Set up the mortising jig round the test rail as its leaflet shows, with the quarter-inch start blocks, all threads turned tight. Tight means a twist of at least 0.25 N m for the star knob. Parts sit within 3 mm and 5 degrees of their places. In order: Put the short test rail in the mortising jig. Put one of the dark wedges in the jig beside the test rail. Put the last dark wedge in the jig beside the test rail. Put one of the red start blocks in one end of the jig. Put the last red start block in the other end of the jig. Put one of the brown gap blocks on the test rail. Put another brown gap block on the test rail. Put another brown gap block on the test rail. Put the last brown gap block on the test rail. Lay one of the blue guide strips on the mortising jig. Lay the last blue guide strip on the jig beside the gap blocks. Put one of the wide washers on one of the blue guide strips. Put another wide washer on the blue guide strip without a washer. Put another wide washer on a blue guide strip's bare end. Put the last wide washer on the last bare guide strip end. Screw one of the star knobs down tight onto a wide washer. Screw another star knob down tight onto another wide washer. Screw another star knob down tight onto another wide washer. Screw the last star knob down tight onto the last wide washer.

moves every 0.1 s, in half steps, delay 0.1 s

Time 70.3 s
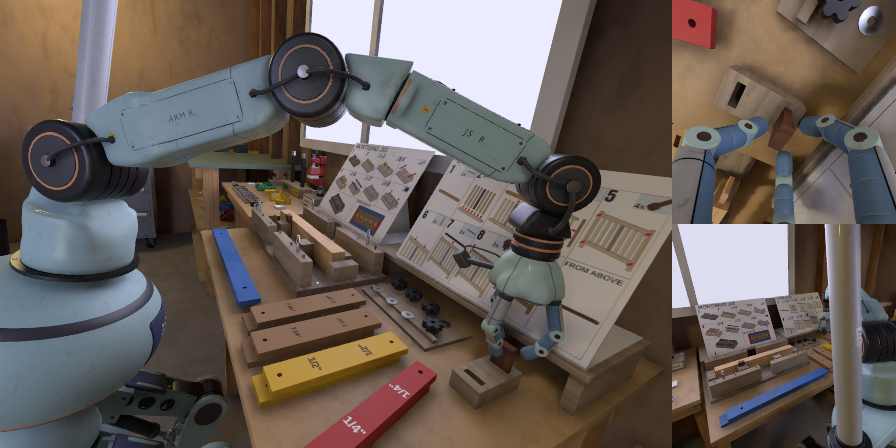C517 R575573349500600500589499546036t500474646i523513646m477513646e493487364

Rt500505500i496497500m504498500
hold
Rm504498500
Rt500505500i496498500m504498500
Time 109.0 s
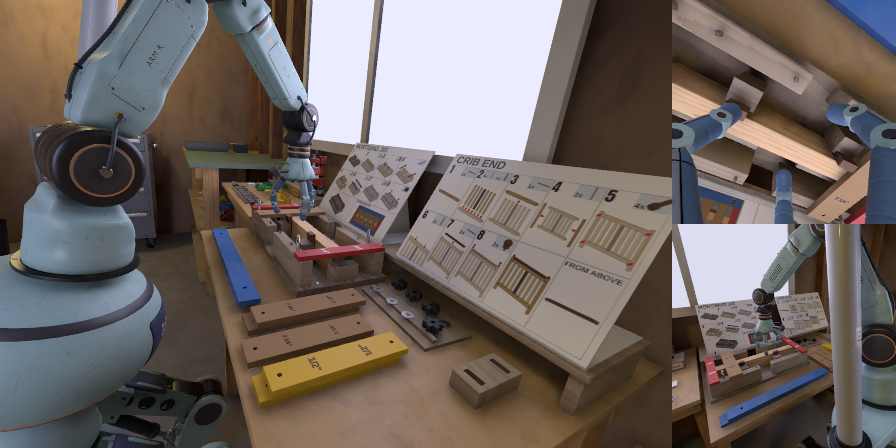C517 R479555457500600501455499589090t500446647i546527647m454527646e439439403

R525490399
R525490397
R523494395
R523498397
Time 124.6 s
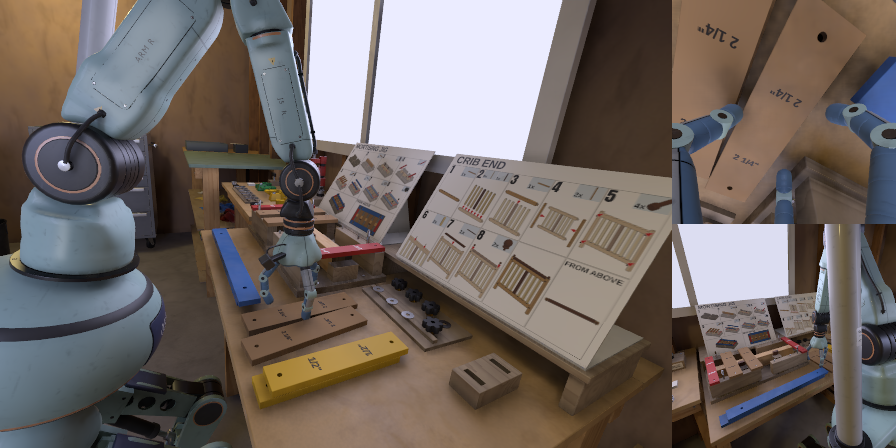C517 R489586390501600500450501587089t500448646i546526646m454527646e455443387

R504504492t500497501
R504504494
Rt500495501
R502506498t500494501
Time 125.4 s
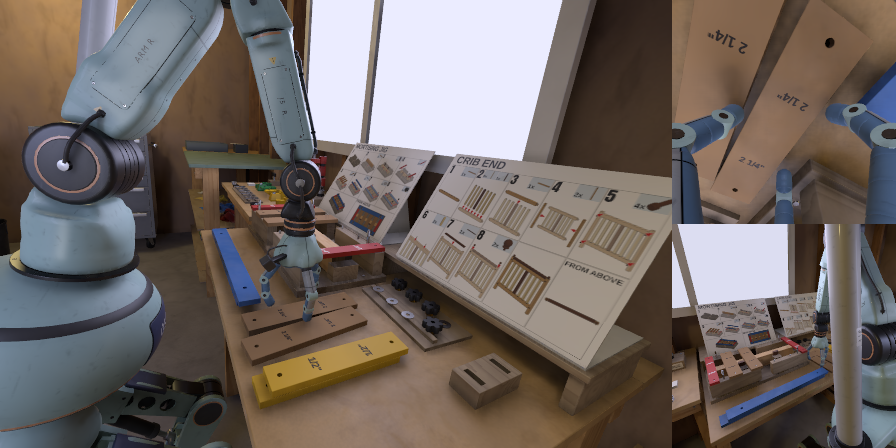C517 R489586388502600499450502587089t500449647i546526646m454527646e456443387

R500474498
R488466494504502504500t500500499
R472470485508500508500t500503500
R455482473512500514500t500504500
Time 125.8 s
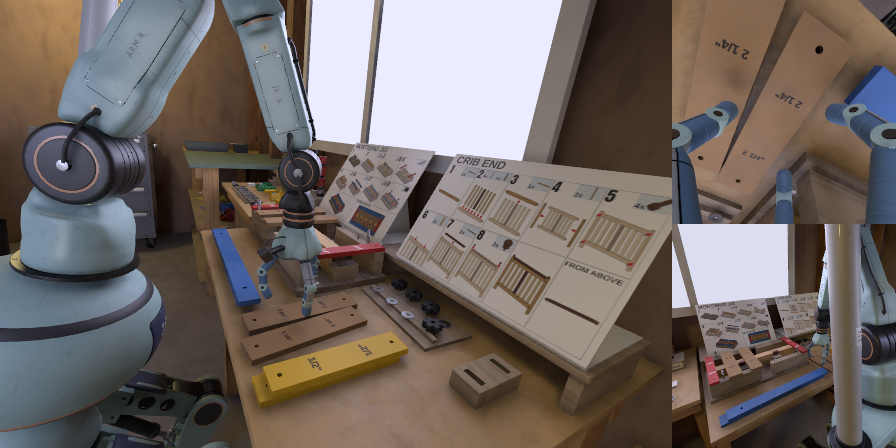C517 R487580387499600501451499587092t500443647i546526646m454527646e451440385

R439490462515502520500
R429494458515502522500
R427494458515500522500
R435496462515502520500
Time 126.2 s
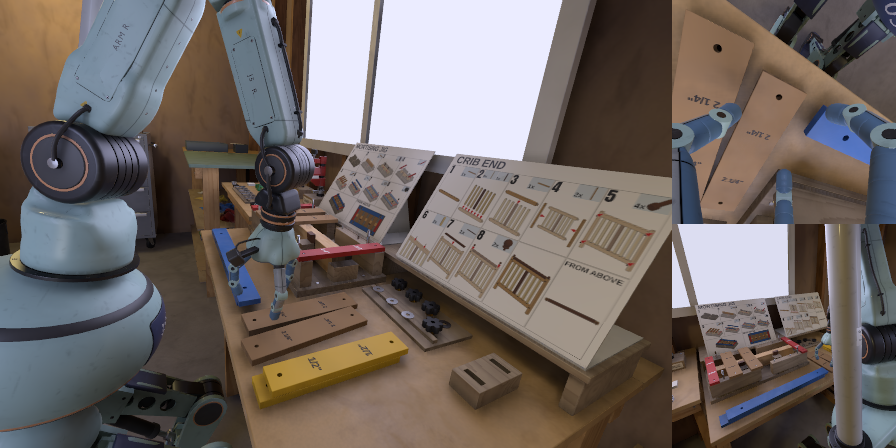C517 R473578379485598513453482586090t500447647i546526646m454527646e448437380

R451498471512502514500
R470500483506500510500
R488500494
hold
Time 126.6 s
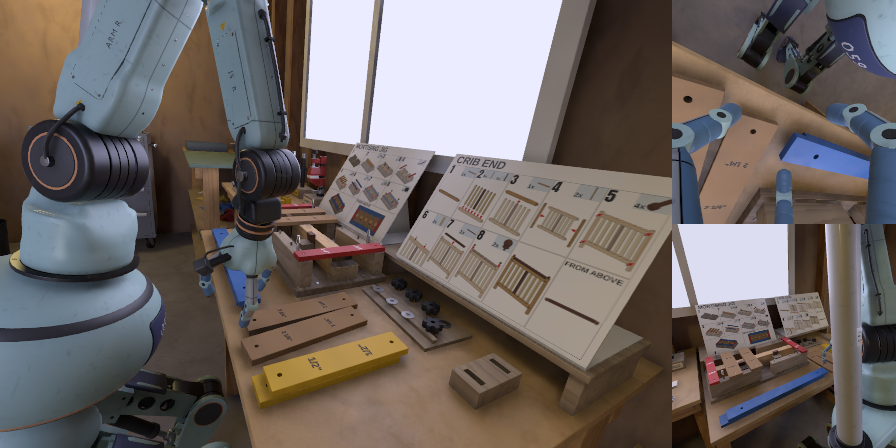C517 R464578374476595520456471585090t500447647i546526646m454527646e449438376

R500500500500500500500
hold
hold
R500518500
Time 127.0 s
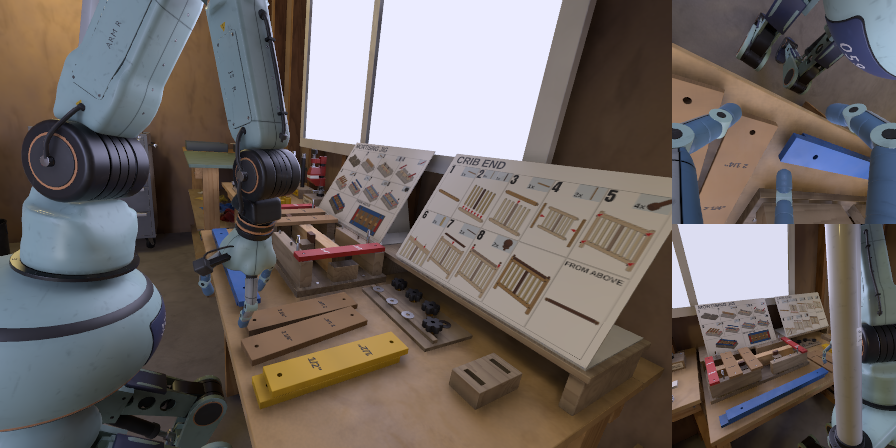C517 R464577374476595520456471585090t500447647i546526646m454527646e449438375

R500532500
R500532498
R502524498
R506514496
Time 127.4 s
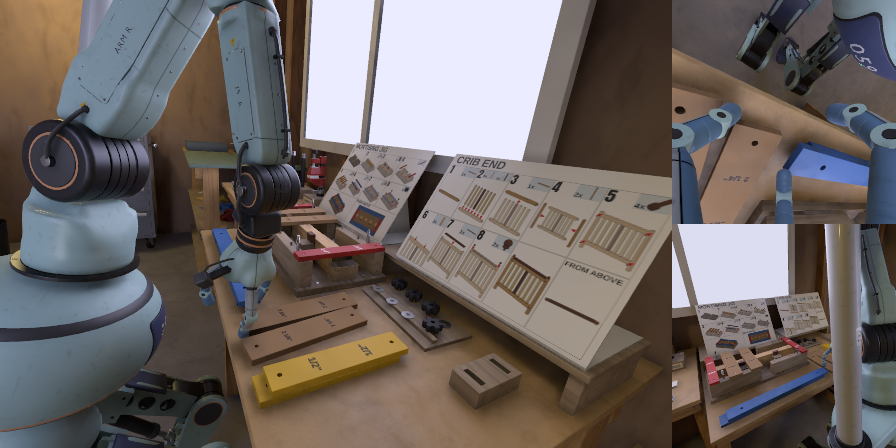C517 R464583374476595520456471585090t500447647i546526646m454527646e455441374

R510504492
R512500488
R514500488
R514500488t500499500
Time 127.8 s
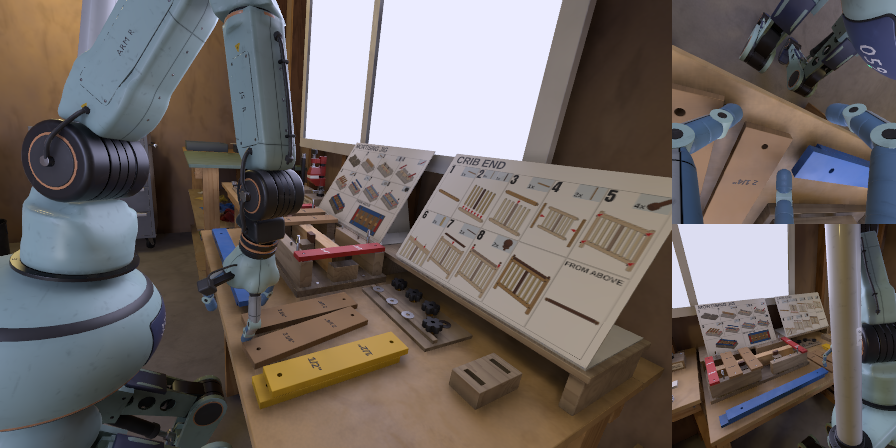C517 R466584372476595520456471585089t500448647i546526646m454527646e457442373

R514500490
R512494492
R508486496498500500500t500499500
R508476506498500498500
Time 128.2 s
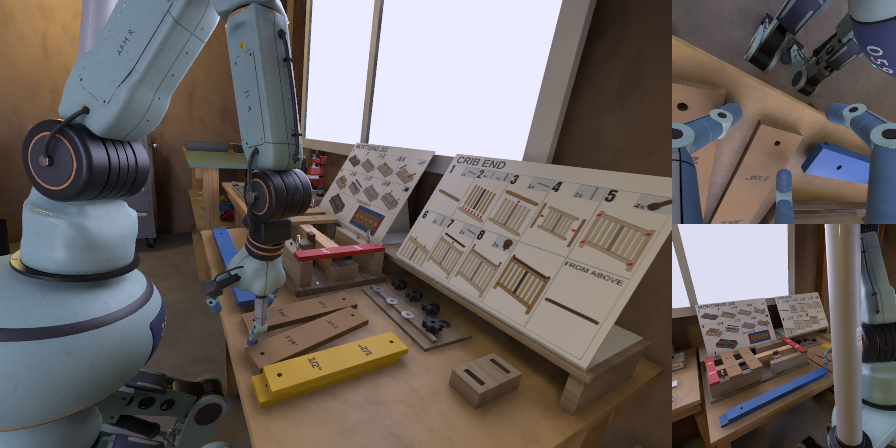C517 R469583370476595520456471585089t500447647i546526646m454527646e458443372

R513472518496500494500
R531484533490498488500
R549496547486496484500
R562502556483498479500
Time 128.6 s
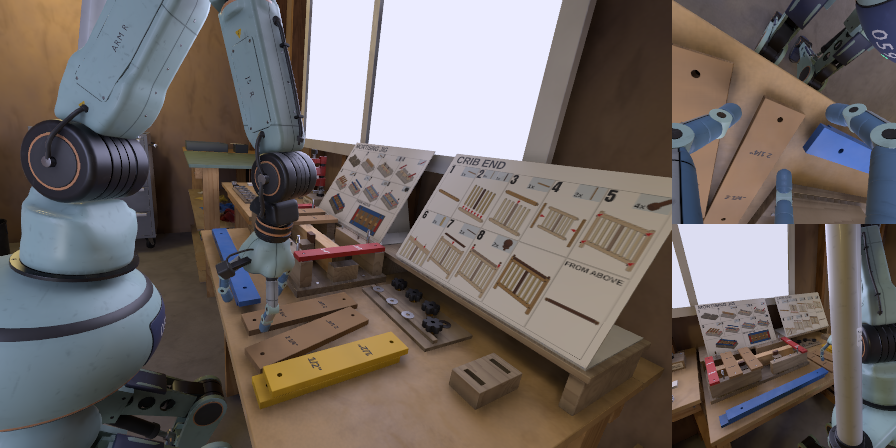C517 R474579375483597514453479586090t500447647i546526646m454527646e452439376

R562502556483498477500
R555502550487500478500
R543502539491500482500
R523500523494500490500
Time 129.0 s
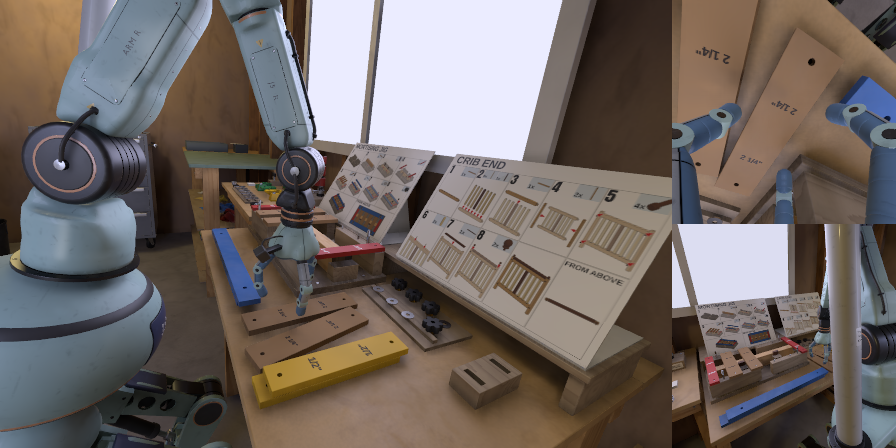C517 R487580387498600502451497587090t500447647i546526646m454527646e450439384

R508500508
hold
hold
hold
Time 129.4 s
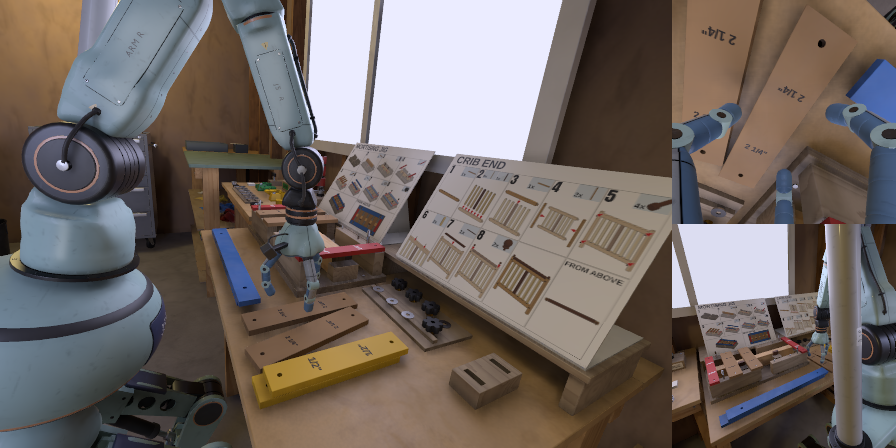C517 R489580388501600500451500587090t500447647i546526646m454527646e451439385

hold
R494514498t500502500i497498500m503498500
R490524496t500506500i492495500m508495500
R492518498t500502500i497499500m502498500
R496508500t500506500i494496500m507496500
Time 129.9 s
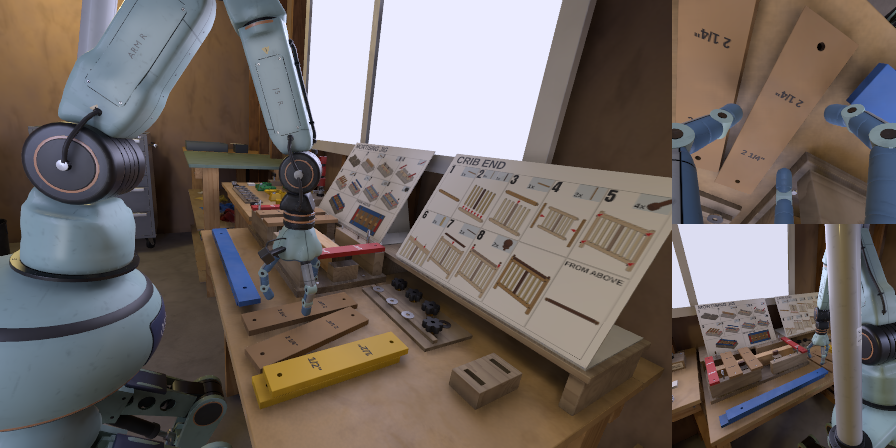C517 R488583388501600501451500587084t500449647i543525646m457525646e453441386

R498512500t500499500i503502500m498501500
R500520500t500499500
R502522500
R502518500
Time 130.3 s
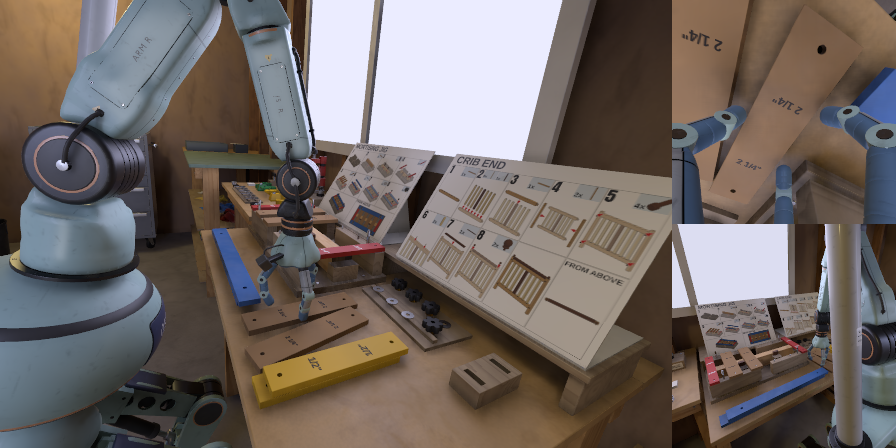C517 R488586388500600501451500587081t500451647i542524646m458524647e455443386

R500512500m499501500
hold
hold
Rt500506500i495497500m505497500
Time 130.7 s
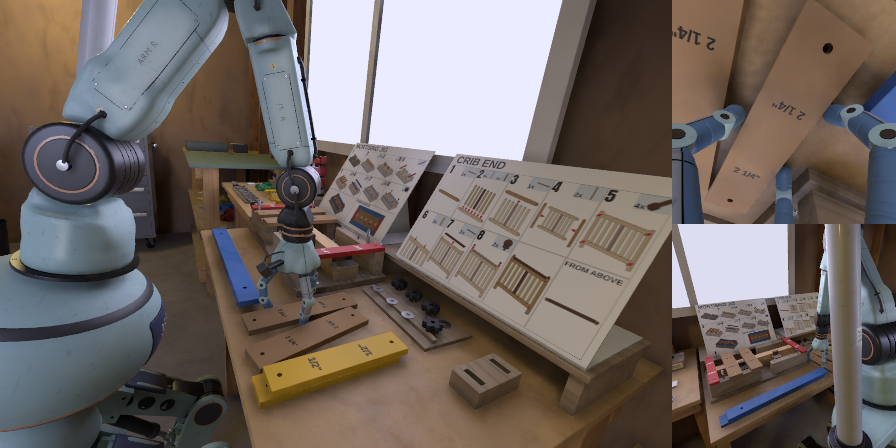C517 R488588388500600501450500587083t500450647i543525646m457524646e458444386

Rt500512500i489494500m510494500
hold
Rt500501499i498498500m503498500
Rt500505498i497496499m504495499
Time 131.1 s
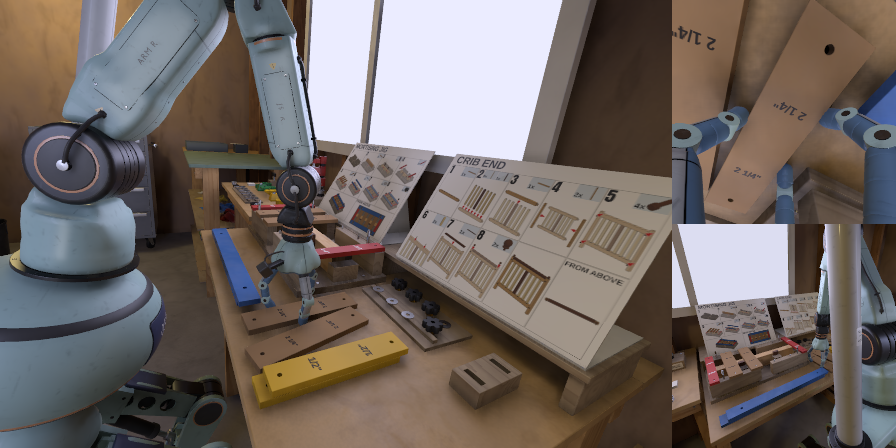C517 R488588388500600501450500587074t500454647i538524647m462523647e458444386

Rt500506498i497495499
R500496500t500510499i495494499m506494499
R500476498m506493499
R500452500t500509499i495494499
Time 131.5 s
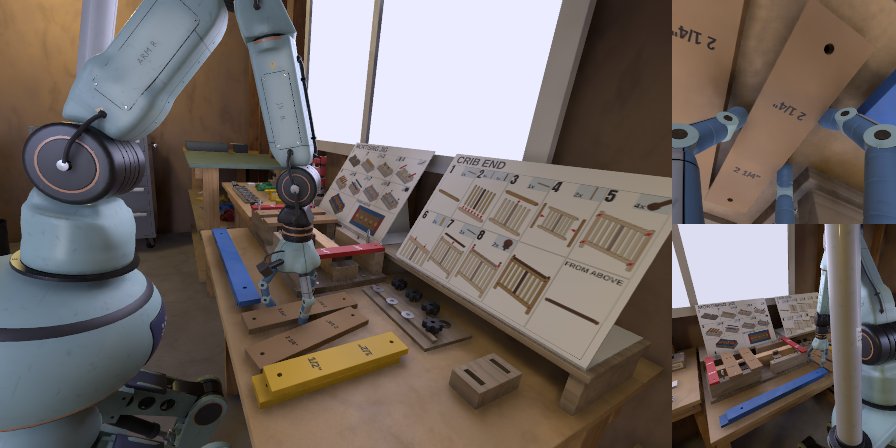C517 R488587388500600501450500587073t500454646i538523646m463523646e458444386

R498438500m504493499
R498434500
R500432500i497493499
R502432502
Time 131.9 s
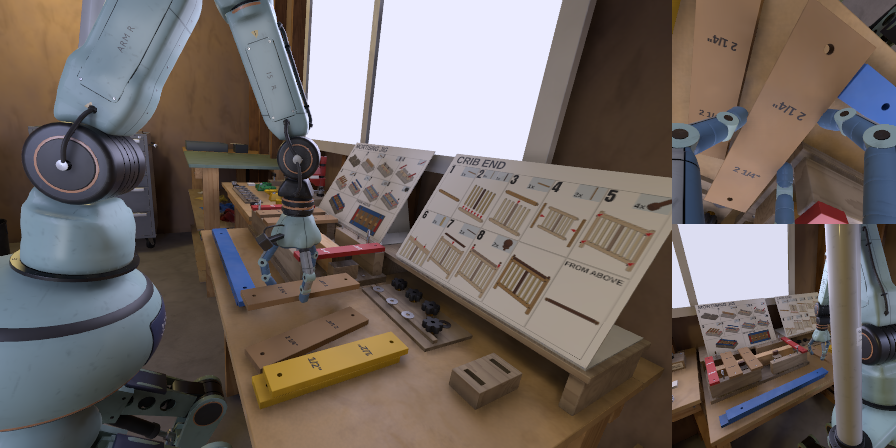C517 R488574388501600501451500587072t500454647i537523646m463522646e446437384

R502436510
R503440522
R507450542m502493499
R510456560500502500500
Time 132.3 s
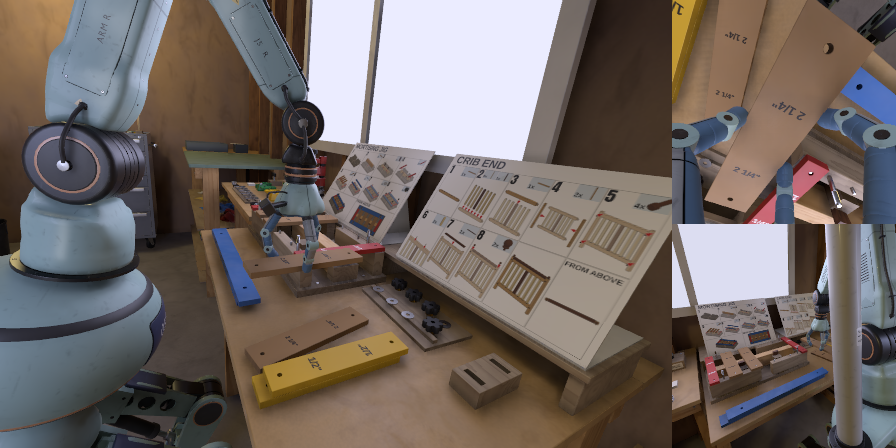C517 R488559393501600500451500587072t500453647i537522646m463522646e431431383

R516462582
R517470597500502502500i498494500
R519482605500502502500
R519494607502504500500
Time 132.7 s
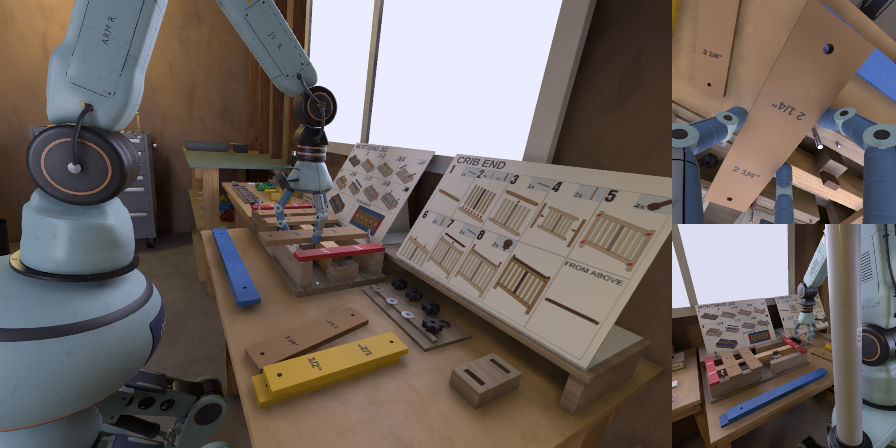C517 R492552410500600499452501588072t500453647i537522646m463522646e431431384

R517500609
R517504607502502500500
R517520601502502500500
R515538586502502500500
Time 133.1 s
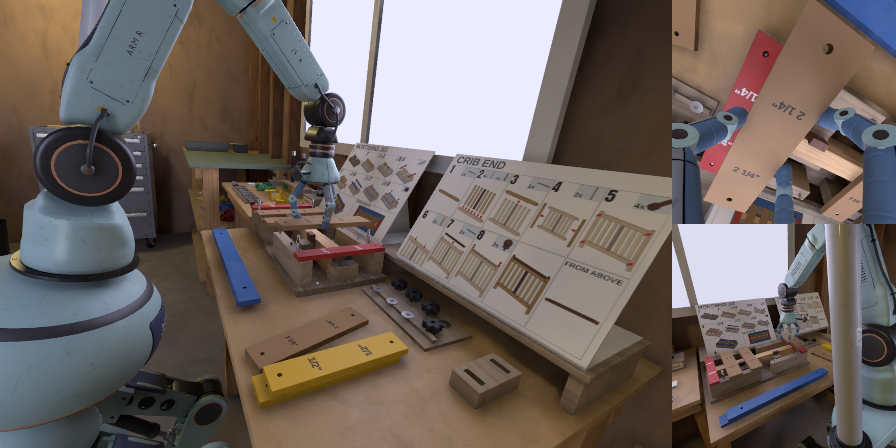C517 R495552433500600499454501589072t500453647i537522647m463522646e439435392

R508552554
R503552520
R500534502
hold
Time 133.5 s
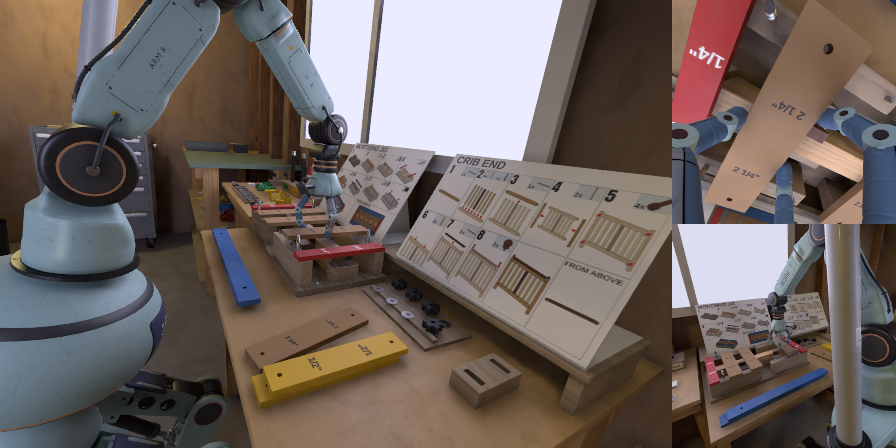C517 R497562443500600500455500589072t500453647i537522647m463522646e447442401

hold
hold
R502506500502500500500
R502510502
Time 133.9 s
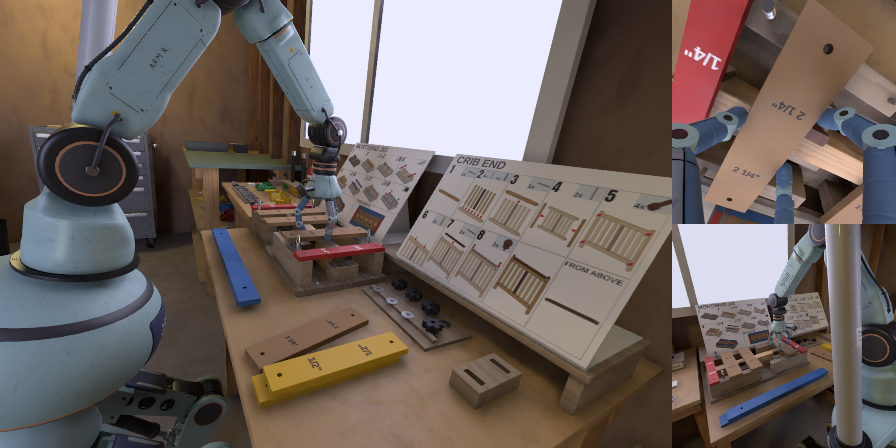C517 R497563443500600501455500589072t500453647i537522647m463522646e448442401

R500512502502500500500
R500512500
R500514498
R500512500
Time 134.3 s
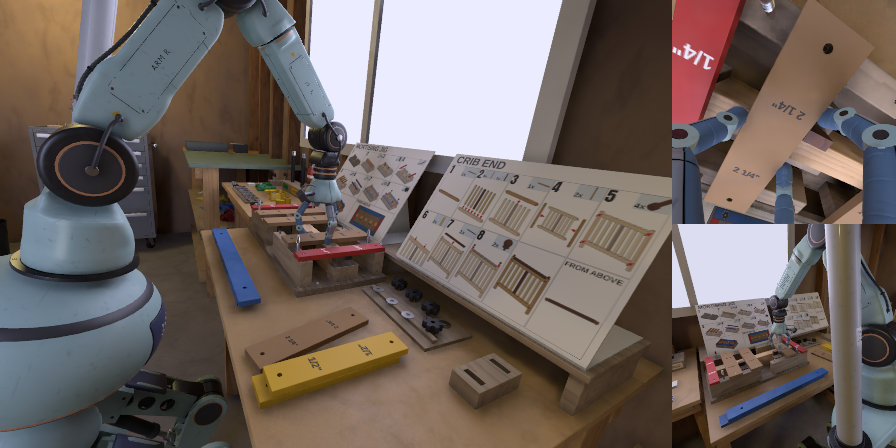C517 R497566443500600502455498589072t500453647i537522647m463522646e449443402

R500506500
R500502500
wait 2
Rt500505500i499497500m501497500
Rt500501500i500500501m500500501
Rt500498500i502501500m498501500
Rt500496500i504502500m496502500
Rt500495500i507503500m492503500
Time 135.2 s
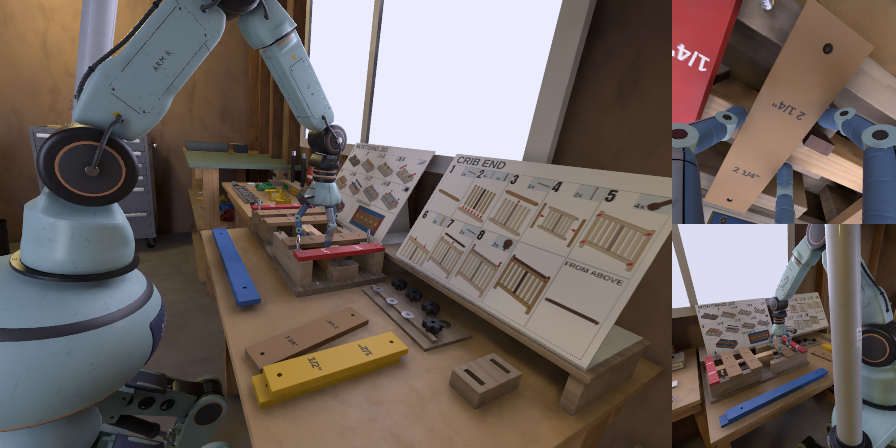C517 R497567443500600502455498589075t500452647i538523647m463523647e450444403

Ri506503500m493503500
Rt500499500i503501500m496502500
Rt500501500
R500486498t500499500i503501500m498501500
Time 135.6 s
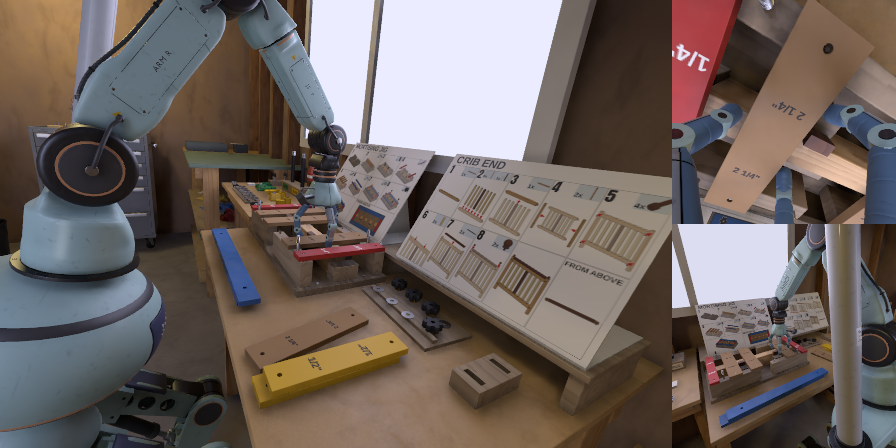C517 R497567443500600502455498589087t500447647i544526647m456526647e450444403

R500464496500498500500
R501448476
R500446444500496500500
R500454418500492500500
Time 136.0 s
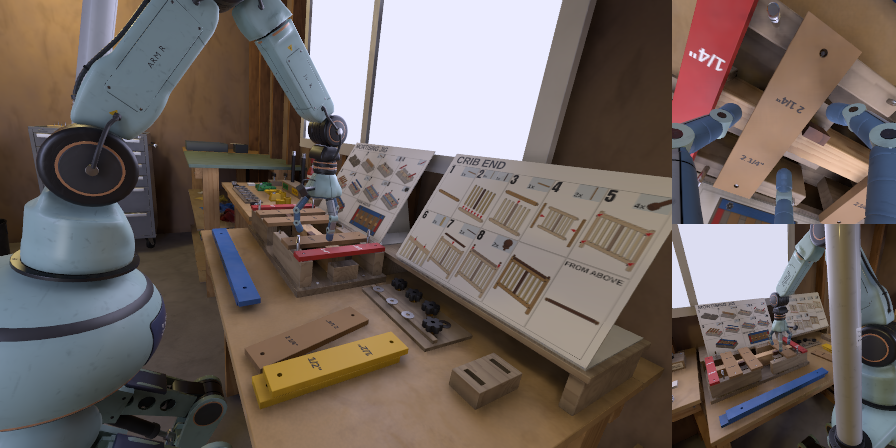C517 R497561441500600502454498589090t500447647i546527647m454527647e446441399

R501470408498492500500
R499484406498492500500
R499498402498492500500
R501510400498492500500
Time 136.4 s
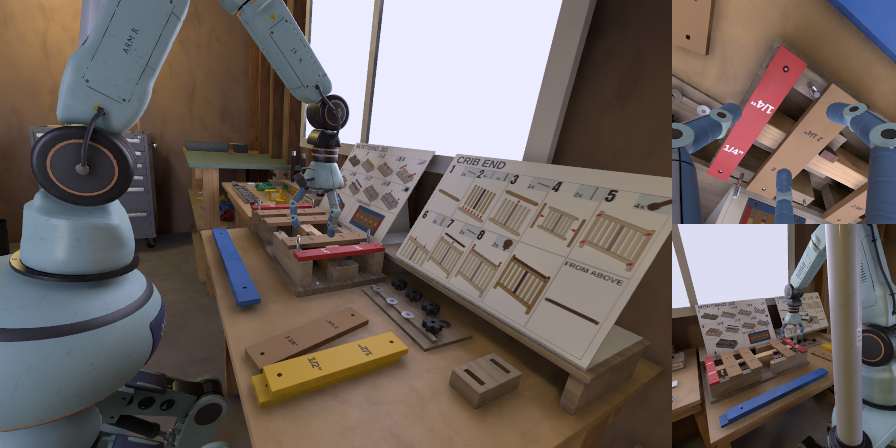C517 R497553421501600502449498586091t500446647i547527647m454527647e438434389

R501522404498492500500
R501534406496492500500
R501544410496492500500
R501554414498492500500
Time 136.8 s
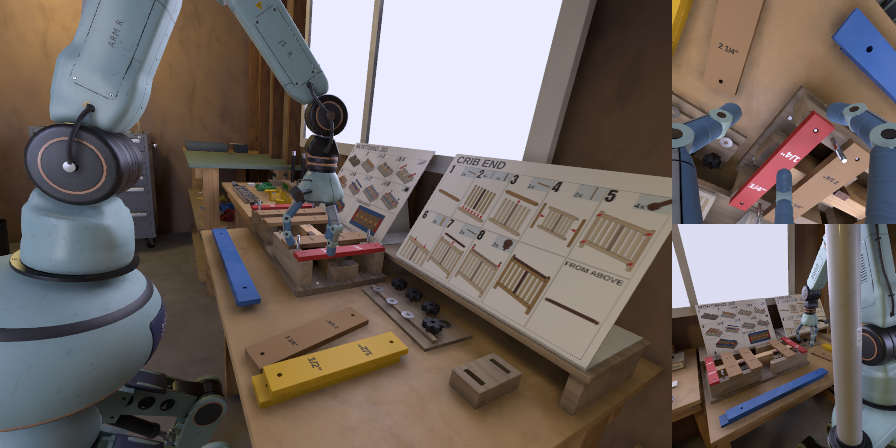C517 R497558400501600502444499583091t500446647i547527647m454527647e437433385

R502560422498492500500
R502566424498494500500
R500566430498494500500
R500560438498494500500
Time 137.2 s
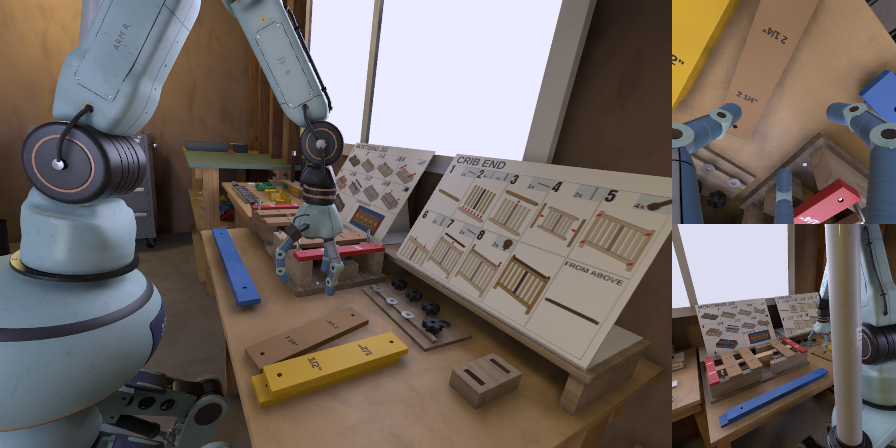C517 R497570382500600501439499579091t500446647i547527647m454527647e447437382

R499546452498496498500
R499530468
R498512488
R500502498498500500500
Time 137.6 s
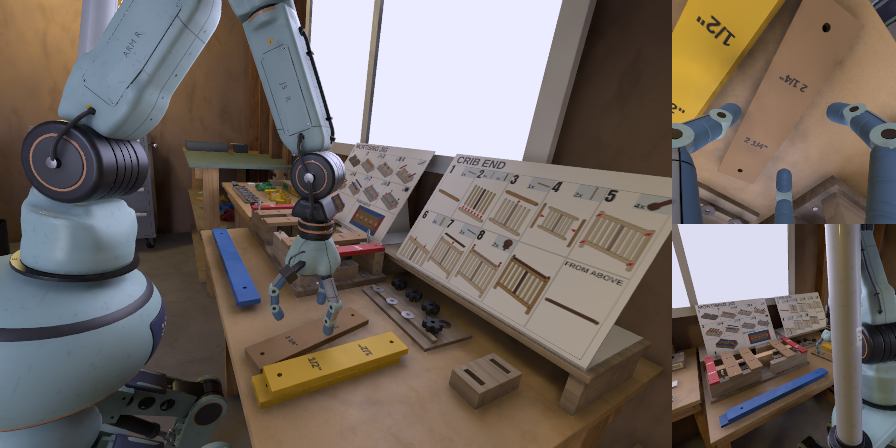C517 R497581371501600501436500577091t500446647i547527647m454527647e456442379

hold
hold
R500516500
R500530500
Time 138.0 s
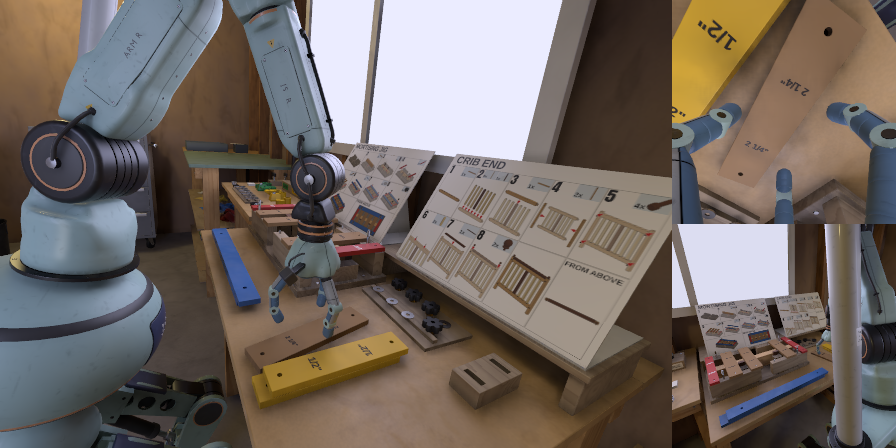C517 R497581371501600500436500577091t500446647i547527647m454527647e456442379

R500532500
R500526500
R500516500
hold
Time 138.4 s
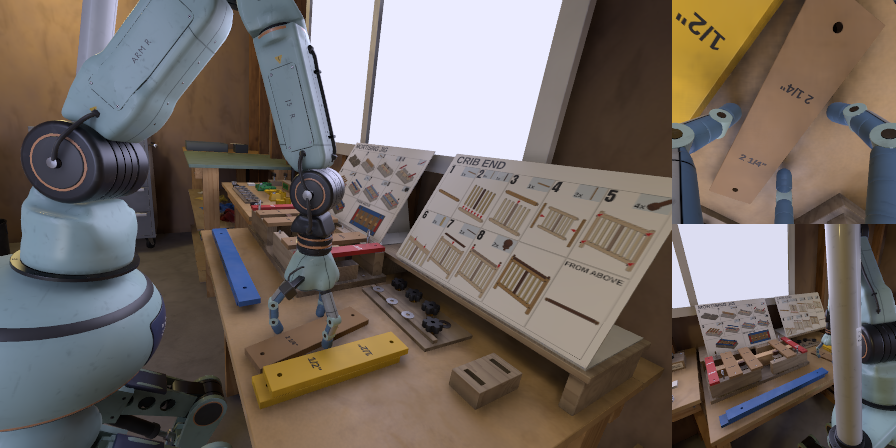C517 R497588371500600500436500577091t500446647i547527647m454527647e462446378

Rm499500500
Rt500506500i495497500m505497500
Rt500512500i490494500m510494500
Rt500512500m510494500
Rt500499500i490494500m510494500
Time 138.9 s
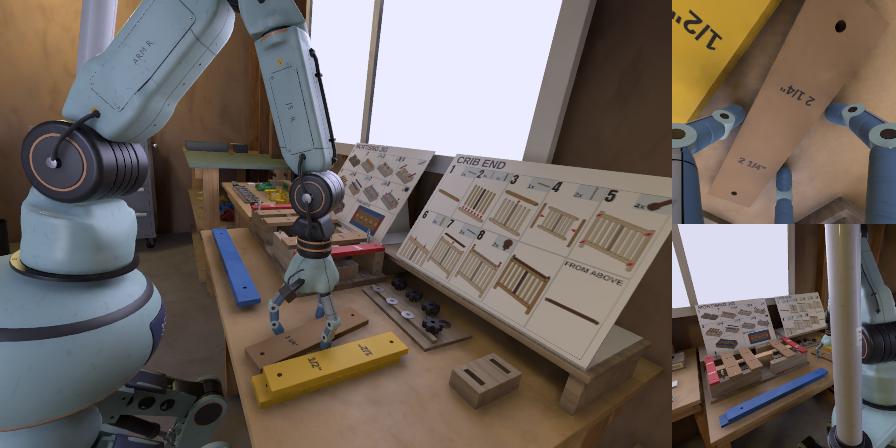C517 R497588371500600500436500577082t500452647i544525647m458525647e462446378

Rt500502499i498499499m502498499
Rt500507499i495496499m505496499
R500498502t500511499m503496499
R500478506t500511499i495495499m505494499
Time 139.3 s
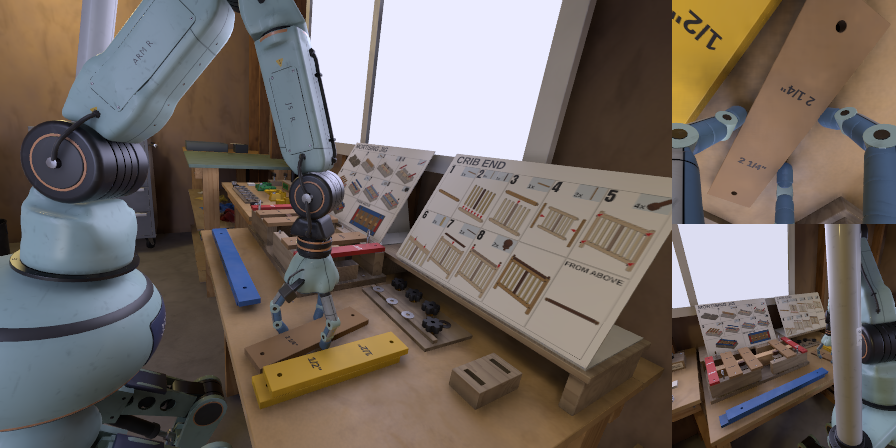C517 R497588371500600500436500577074t500453647i538523646m463523646e462446378

R500454514i496494499
R497438534500502500500t500508499i496493499m505493499
R494430554500504500500m504493499
R494424564500504500500
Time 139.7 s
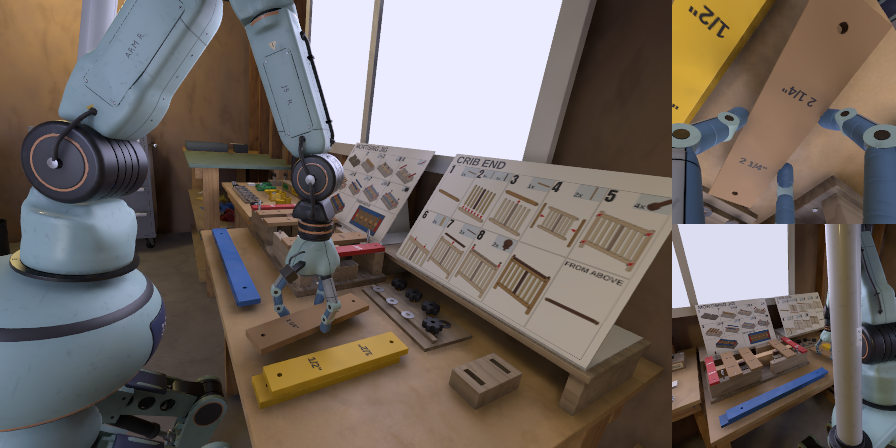C517 R497580375501600500437500578072t500454647i538523646m463523646e455441380

R494424568500504500500
R494428574500506500500
R494434580502506502500i497494499m503493499
R495444586502506502500
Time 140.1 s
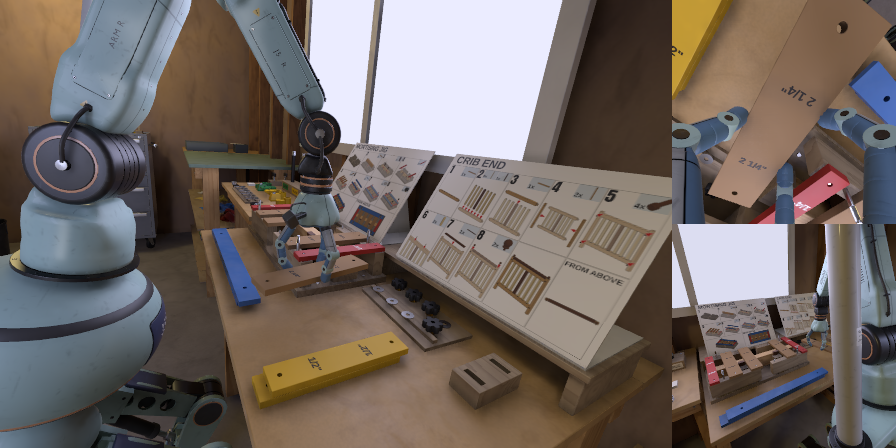C517 R495563390501600499440501580072t500454647i538523646m463523646e439434384

R493454592502506502500
R491470596502506500500i498493499m503493499
R493482604502506500500
R493494604502506502500
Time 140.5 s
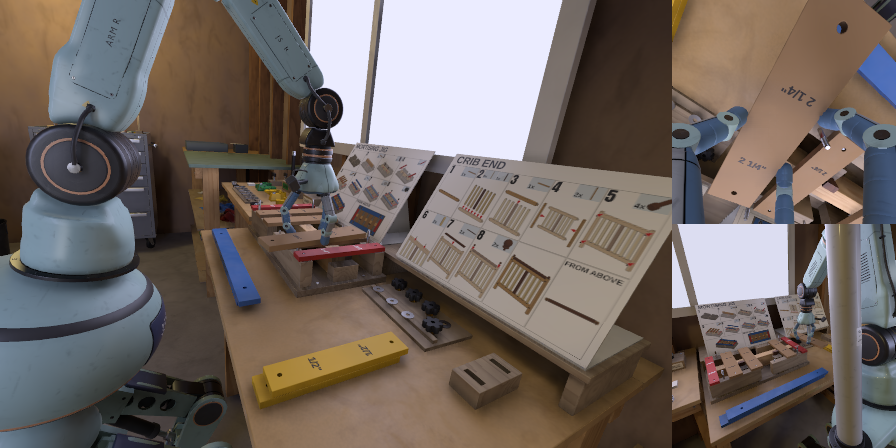C517 R494553410501600500444501583073t500453647i537522646m463522646e434432386

R493500608502506502500
R491504606502508500500
R491508604502508500500
R491516602502506500500
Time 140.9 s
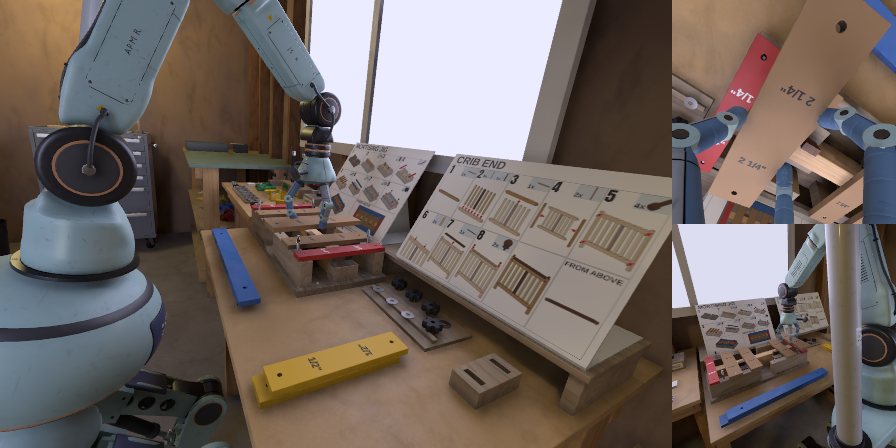C517 R492552433501600499448501586073t500453647i538522646m463522646e438435392

R493522604502506500500
R493526602502506500500
R493530592502506500500
R494536566502504500500
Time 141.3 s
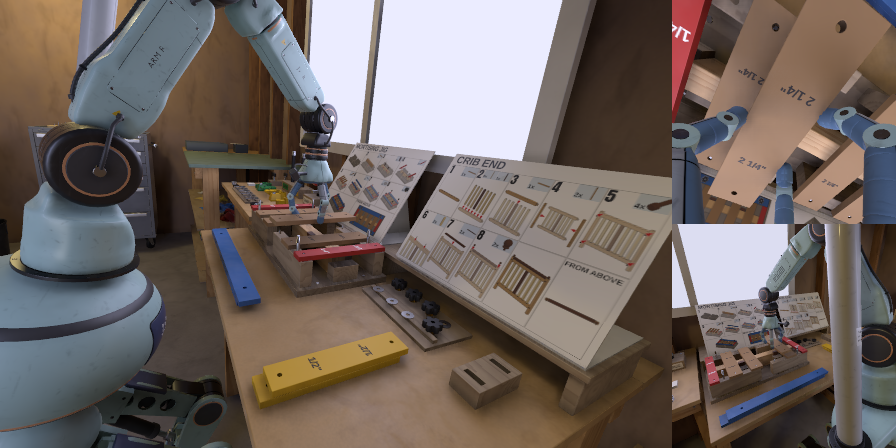C517 R491556456501600499453501588073t500453647i538522646m463522646e444441404

R497538540502502500500
R499524518
R500508504
hold
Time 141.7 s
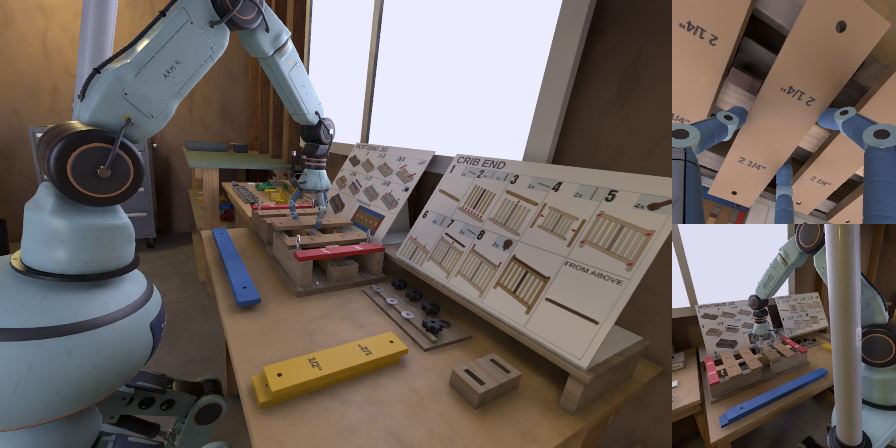C517 R490563466500600500455500589073t500453647i538522646m463522646e448447412

hold
R500504500
R500510502500502498500
R500514502
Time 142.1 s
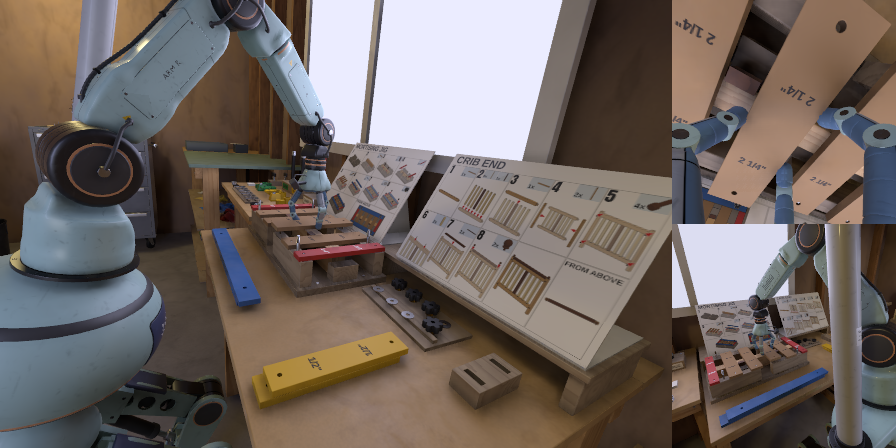C517 R490563466501600500455500589073t500453647i538522646m463522646e448447412

R500512500498500500500
R500512500
R500512500
R500508500
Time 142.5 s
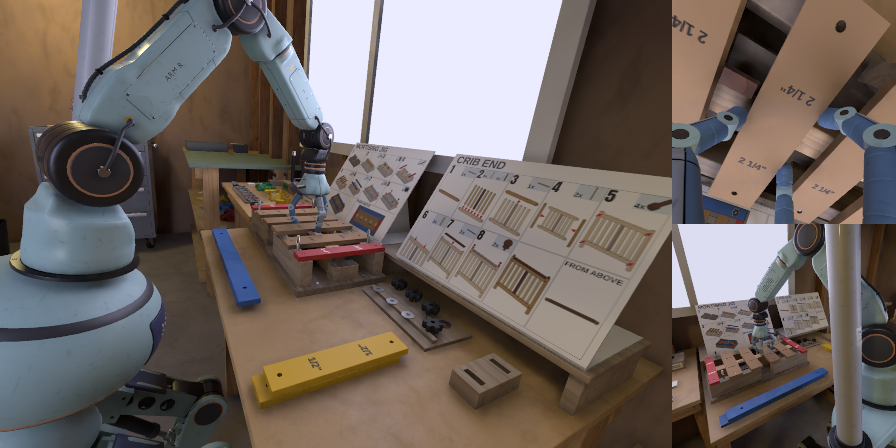C517 R490566466501600499455501589073t500453647i538522646m463522646e449448413

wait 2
Rt500505499i499497500m501497500
Rt500501500i500500501m501500500
Rt500498500i502501500m498501500
Rt500496500i504502500m496502500
Rt500495500i506503500m492503500
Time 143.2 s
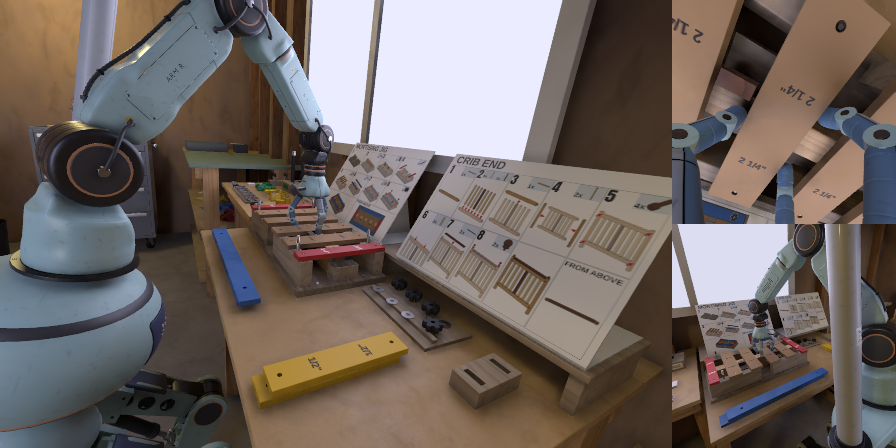C517 R490567466501600499455501589077t500450647i539523646m462523646e449449414

Ri506503500
Rt500500499i503502500
Rt500501500
R498488498t500505500i496497500m504497500
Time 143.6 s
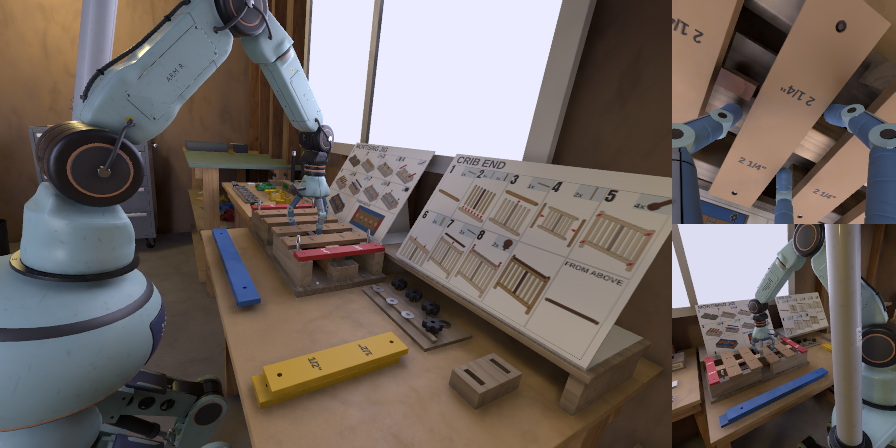C517 R490567466501600499455501589087t500448647i544526647m456526646e449449414

R496464498500504500500t500505500
R486458494500512500500t500505500i496497500m504497500
R472476487500524500500t500502500
R464492483500532500500t500505499i493496499m507496499
